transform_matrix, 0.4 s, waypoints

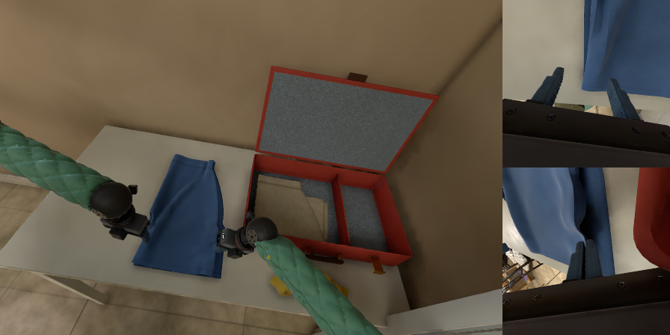R 617 -204 41, -11 57 -82, 24 -78 -57, 2. L 551 43 84, 0 -1 -100, 7 -100 1, 65. Base. Camera 357 -303 799, 64 10 -76, 30 -95 12
right matrix: 0.965 0.240 -0.106 0.617 0.257 -0.784 0.566 -0.204 0.053 -0.573 -0.818 0.041; gripper: 0.002
left matrix: 0.998 0.067 -0.002 0.551 0.067 -0.998 -0.005 0.043 -0.003 0.005 -1.000 0.084; gripper: 0.065
base: 0.000 0.000 0.000

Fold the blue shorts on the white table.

right matrix: 0.965 0.240 -0.106 0.620 0.257 -0.784 0.566 -0.210 0.052 -0.573 -0.818 0.040; gripper: 0.000
left matrix: 0.983 -0.183 -0.005 0.572 -0.183 -0.983 -0.001 0.043 -0.005 0.002 -1.000 0.095; gripper: 0.090
